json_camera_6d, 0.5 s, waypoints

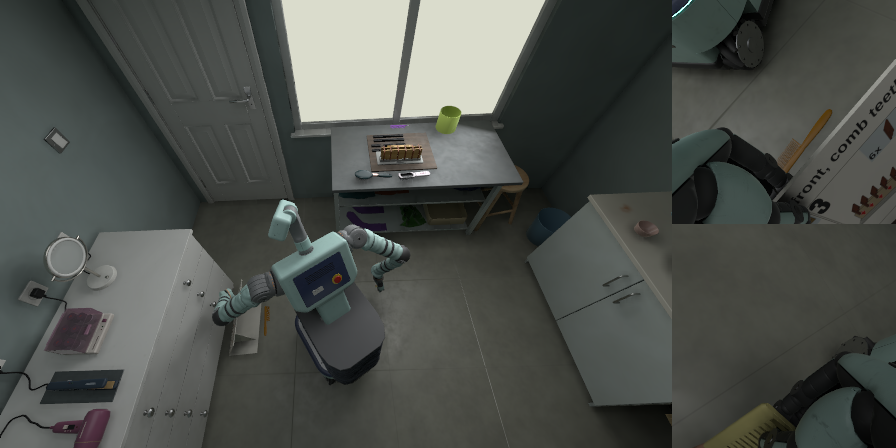R 285 414 1853, -5 26 96, 24 94 -24, 0, tips 12 33 104, 17 44 105, 4 46 105. L -617 543 1761, -44 53 72, -90 -25 -36, 0, tips 13 -35 105, 18 -45 105, 3 -45 105. Base. Camera 1996, -4 -57 -82
{"right": {"position": [0.285, 0.414, 1.853], "rotation": [0.969, -0.223, 0.109, 0.243, 0.940, -0.239], "gripper": 0.000, "thumb": [0.012, 0.033, 0.104], "index": [0.017, 0.044, 0.105], "middle": [0.004, 0.046, 0.105]}, "left": {"position": [-0.617, 0.543, 1.761], "rotation": [0.014, 0.810, -0.587, -0.899, -0.246, -0.361], "gripper": 0.000, "thumb": [0.013, -0.035, 0.105], "index": [0.018, -0.045, 0.105], "middle": [0.003, -0.045, 0.105]}, "base": [0.000, 0.000, 0.000]}

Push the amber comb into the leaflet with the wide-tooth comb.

{"right": {"position": [0.285, 0.414, 1.853], "rotation": [0.969, -0.223, 0.109, 0.243, 0.940, -0.239], "gripper": 0.000, "thumb": [0.014, 0.043, 0.101], "index": [0.017, 0.037, 0.103], "middle": [0.004, 0.043, 0.104]}, "left": {"position": [-0.596, 0.547, 1.769], "rotation": [0.015, 0.809, -0.588, -0.896, -0.250, -0.367], "gripper": 0.000, "thumb": [0.014, -0.049, 0.100], "index": [0.017, -0.036, 0.101], "middle": [0.004, -0.041, 0.103]}, "base": [0.000, 0.000, 0.000]}
